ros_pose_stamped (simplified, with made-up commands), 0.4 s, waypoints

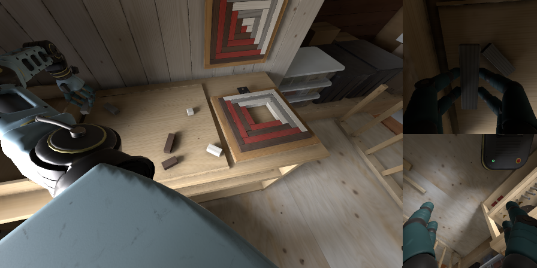R 309 -350 210, 0 0 -100, 0 100 0, 112, tips 19 -66 131, 19 66 131, -19 66 131, -19 -66 131. L 175 772 95, 0 0 -100, 72 -70 0, 24, tips 18 19 131, 19 -21 131, -19 -20 131, -19 20 131. Base. Head 38 55. Camera 108 46 552, 45 35 -82, 61 -79 0
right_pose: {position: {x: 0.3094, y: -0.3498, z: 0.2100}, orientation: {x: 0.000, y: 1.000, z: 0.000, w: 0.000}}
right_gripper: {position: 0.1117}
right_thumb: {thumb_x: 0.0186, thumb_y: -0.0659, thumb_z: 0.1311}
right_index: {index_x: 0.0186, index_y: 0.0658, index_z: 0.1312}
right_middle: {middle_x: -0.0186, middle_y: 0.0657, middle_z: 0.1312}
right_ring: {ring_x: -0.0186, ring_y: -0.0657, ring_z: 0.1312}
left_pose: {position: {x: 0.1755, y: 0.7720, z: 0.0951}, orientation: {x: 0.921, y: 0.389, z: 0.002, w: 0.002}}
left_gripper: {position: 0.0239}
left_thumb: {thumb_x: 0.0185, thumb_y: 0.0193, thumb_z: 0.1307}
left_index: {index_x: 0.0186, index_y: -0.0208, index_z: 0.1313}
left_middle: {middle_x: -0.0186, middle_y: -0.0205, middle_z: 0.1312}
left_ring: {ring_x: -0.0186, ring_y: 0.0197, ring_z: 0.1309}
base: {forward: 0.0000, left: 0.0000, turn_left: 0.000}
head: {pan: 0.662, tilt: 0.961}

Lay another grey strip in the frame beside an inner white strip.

right_pose: {position: {x: 0.3086, y: -0.3497, z: 0.2103}, orientation: {x: 0.000, y: 1.000, z: 0.000, w: 0.000}}
right_thumb: {thumb_x: 0.0186, thumb_y: -0.0658, thumb_z: 0.1312}
right_index: {index_x: 0.0186, index_y: 0.0657, index_z: 0.1312}
left_pose: {position: {x: 0.1749, y: 0.7721, z: 0.0951}, orientation: {x: 0.921, y: 0.389, z: 0.002, w: 0.002}}
left_gripper: {position: 0.0090}
left_thumb: {thumb_x: 0.0185, thumb_y: 0.0063, thumb_z: 0.1264}
left_index: {index_x: 0.0186, index_y: 0.0004, index_z: 0.1237}
left_middle: {middle_x: -0.0186, middle_y: -0.0004, middle_z: 0.1236}
left_ring: {ring_x: -0.0186, ring_y: -0.0002, ring_z: 0.1235}
base: {forward: 0.0118, left: -0.0001, turn_left: -0.104}
head: {pan: 0.660, tilt: 0.960}
